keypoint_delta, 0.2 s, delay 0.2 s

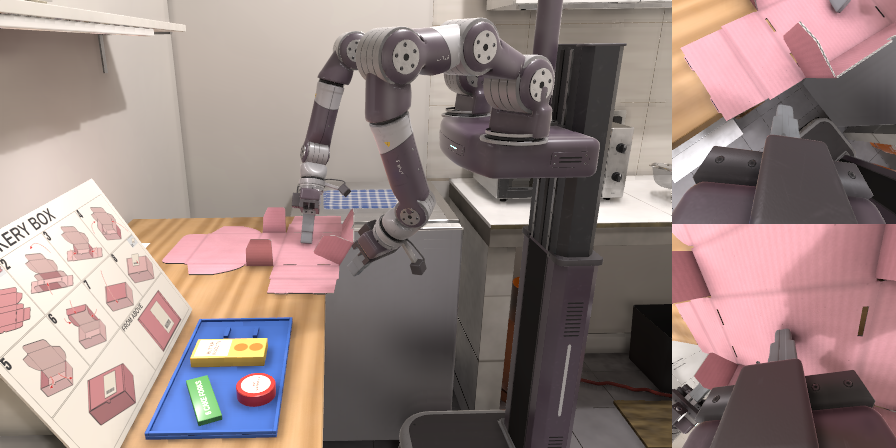R -81 462 1249, -10 89 -44, -2 44 90, 0. L 36 448 1031, -48 74 47, 70 1 71, 0. Base. Camera 1378, 0 32 95, 100 1 0

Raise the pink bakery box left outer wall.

R501509498500498497500502505 L511558528455478483459478468
